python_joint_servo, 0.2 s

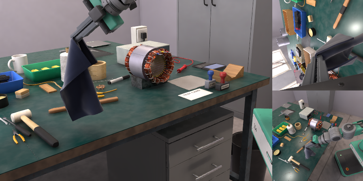R joints 0 -10 36 80 11 21 93, 705 -63 1058, 79 -18 -59, -57 13 -81, 3. Torso joints 405. Camera 382 785 1194, 17 -93 -33, -99 -16 -5
arm.servo_j([0.001, -0.175, 0.622, 1.390, 0.195, 0.366, 1.631])
arm.gripper.move(0.003)
torso.move(0.405)

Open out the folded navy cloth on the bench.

arm.servo_j([0.097, -0.170, 0.621, 1.382, -0.014, 0.354, 1.573])
arm.gripper.move(0.000)
